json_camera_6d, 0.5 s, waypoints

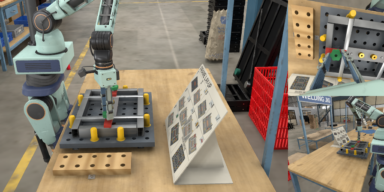R -140 60 1249, 2 91 42, -40 -38 84, 41. Base. Camera 1523, -2 -91 -42
{"arm": {"position": [-0.140, 0.060, 1.249], "rotation": [-0.918, 0.184, -0.351, -0.395, -0.377, 0.838], "gripper": 0.041}, "base": [0.000, 0.000, 0.000]}

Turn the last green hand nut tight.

{"arm": {"position": [-0.141, 0.062, 1.249], "rotation": [-0.806, -0.232, 0.545, 0.592, -0.347, 0.728], "gripper": 0.033}, "base": [0.000, 0.000, 0.000]}
